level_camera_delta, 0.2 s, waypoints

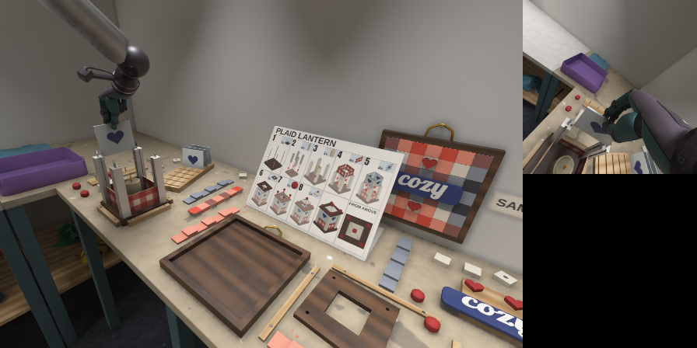R -452 194 758, -16 98 9, -78 -18 60, 0, tips 16 40 124, 24 54 125, 7 53 125, -10 43 56, -22 41 51. Base. Camera 466, 2 41 91, 100 -4 0

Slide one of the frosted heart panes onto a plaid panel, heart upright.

R501503501500500500500t502518492i497490496m499492496r500499500l500500500 B500500500
